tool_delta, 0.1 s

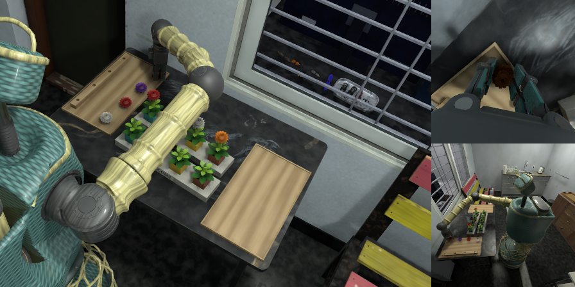R -38 1388 1470, 0 100 0, 14 0 -99, 36. Base. Camera 1428, 12 77 62, 99 -15 0

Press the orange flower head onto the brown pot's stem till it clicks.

R500500500500500500498 B500500500
